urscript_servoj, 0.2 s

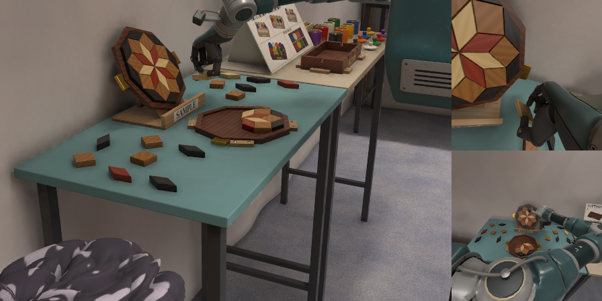R joints 84 58 -94 100 48 -71 79, 607 -287 64, 1 0 -100, 88 -47 1, 11, tips 18 28 107, 18 64 109, 6 43 66, -10 40 59, -21 40 53. Torso joints 645. Base. Camera -24 1041 479, 37 -85 -39, -92 -40 1
servoj([1.4711, 1.0209, -1.6330, 1.7424, 0.8449, -1.2427, 1.3732])
rq_move(225)
set_thumb([0.018, 0.028, 0.107])
set_index([0.018, 0.064, 0.109])
set_middle([0.006, 0.043, 0.066])
set_ring([-0.010, 0.040, 0.059])
set_little([-0.021, 0.040, 0.053])
set_torso([0.645])
set_base([0.000, 0.000, 0.0000])

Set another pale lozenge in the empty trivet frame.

servoj([1.4682, 1.0968, -1.6224, 1.9142, 0.8561, -1.2111, 1.2932])
rq_move(255)
set_thumb([0.017, 0.033, 0.104])
set_index([0.019, 0.056, 0.105])
set_middle([0.006, 0.043, 0.063])
set_ring([-0.010, 0.041, 0.057])
set_little([-0.021, 0.041, 0.051])
set_base([0.000, 0.000, 0.0003])
